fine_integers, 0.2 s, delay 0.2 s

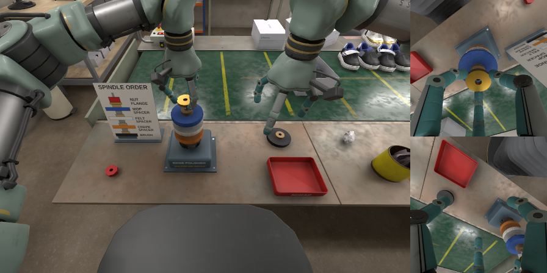R 433 -178 1080, 0 0 -100, -1 100 0, 114, tips 0 -65 146, 56 33 146, -56 33 146. L 511 55 1061, 0 0 -100, 0 100 0, 42, tips 0 29 146, 26 -15 146, -24 -14 146. Base. Head 0 50. Camera 104 -1 1384, 64 0 -77, 0 -100 0
43315,-17776,107982,-143,31394,4,11419,0,-6537,14641,5623,3253,14644,-5622,3253,14643,51114,5540,106096,-35,31397,24,4202,0,2890,14617,2594,-1510,14619,-2446,-1386,14601,0,0,0,-5,8733

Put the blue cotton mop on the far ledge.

46961,-9004,105663,-130,31393,1,11422,0,-6506,14612,5614,3234,14625,-5614,3233,14625,49432,11897,109147,-25,31399,24,2706,0,1359,14045,605,-342,13692,-596,-431,13752,-8,-2,-1,1,8708
